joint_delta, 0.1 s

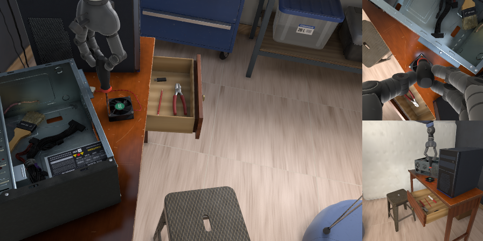R joints 112 60 -122 61 -85 14 156, 783 -800 918, 0 -2 -100, 38 -92 2, 22, tips 0 -20 174, 15 24 176, -15 25 177. Torso joints 601. Camera 1034 -144 1470, -42 -51 -75, -82 56 8

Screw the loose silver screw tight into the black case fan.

R503502497510501493473485t500528487i500475491m500474490 T499
